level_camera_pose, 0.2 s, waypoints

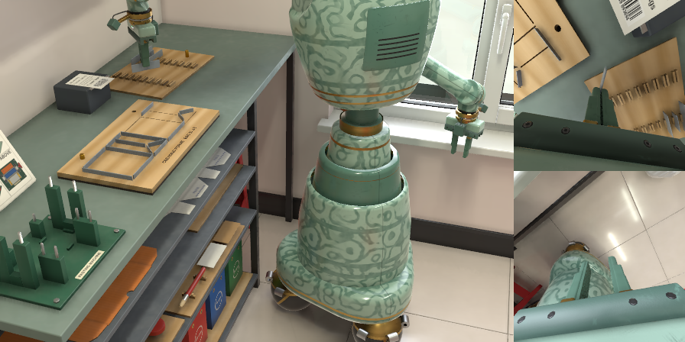R 640 1103 1911, -1 100 0, 78 1 -62, 30. L -331 738 1818, 0 100 2, -45 -1 89, 1. Base. Camera 1652, -1 52 85, 100 2 0
R660776728499600500578501438030 L417684704500600502455499589001 B500500500

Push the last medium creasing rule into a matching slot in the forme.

L420684697501600501470499596000
